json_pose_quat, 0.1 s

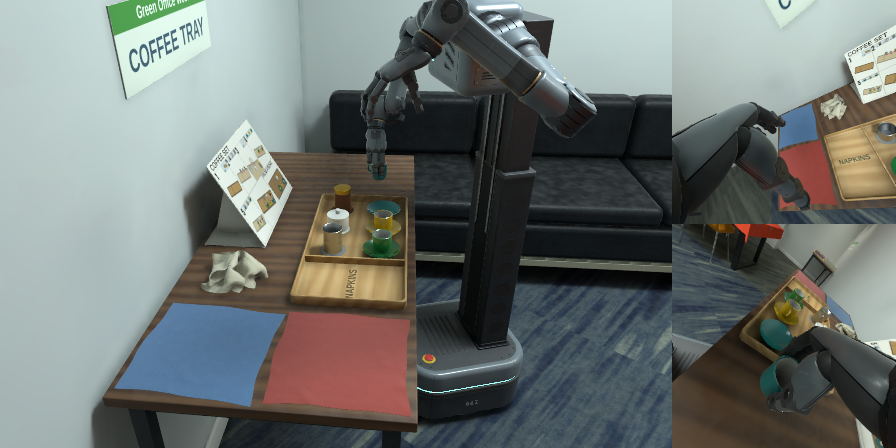R 263 -184 98, -1 1 -100, 34 94 1, 47, tips 17 13 124, 26 76 124, 6 76 125, -13 42 57. L 416 440 511, 0 0 -100, -100 0 0, 96, tips 17 13 122, 29 -106 123, 6 -107 125, -18 -107 121. Base. Camera 759 1527 868, -17 -86 -49, -98 20 -2
{"right": {"position": [0.263, -0.184, 0.098], "rotation": [0.006, -0.175, -0.985, -0.004], "gripper": 0.047, "thumb": [0.017, 0.013, 0.124], "index": [0.026, 0.076, 0.124], "middle": [0.006, 0.076, 0.125], "ring": [-0.013, 0.042, 0.057]}, "left": {"position": [0.416, 0.440, 0.511], "rotation": [0.000, 0.707, -0.707, 0.000], "gripper": 0.096, "thumb": [0.017, 0.013, 0.122], "index": [0.029, -0.106, 0.123], "middle": [0.006, -0.107, 0.125], "ring": [-0.018, -0.107, 0.121]}, "base": [0.000, 0.000, 0.000]}

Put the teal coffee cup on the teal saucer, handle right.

{"right": {"position": [0.269, -0.164, 0.098], "rotation": [0.002, -0.251, -0.968, -0.001], "gripper": 0.032, "thumb": [0.018, 0.026, 0.122], "index": [0.025, 0.070, 0.123], "middle": [0.006, 0.069, 0.122], "ring": [-0.013, 0.041, 0.058]}, "left": {"position": [0.416, 0.441, 0.511]}}
